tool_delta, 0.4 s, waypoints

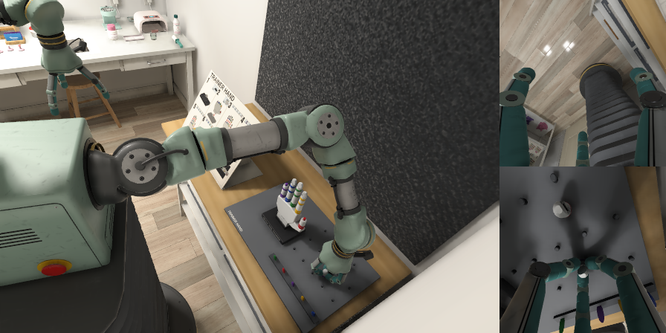R 316 793 344, 0 100 0, -46 0 -89, 9, tips 0 -12 144, 12 6 144, -11 7 144. L -469 484 708, 0 100 0, 96 0 27, 142, tips 0 82 147, 71 -41 147, -71 -41 147. Base. Camera 820, 8 71 70, 99 -11 0

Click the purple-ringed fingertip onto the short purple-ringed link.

R486492447500500530522t500529480i465480468m535479468 L500500500500500500500 B500500501
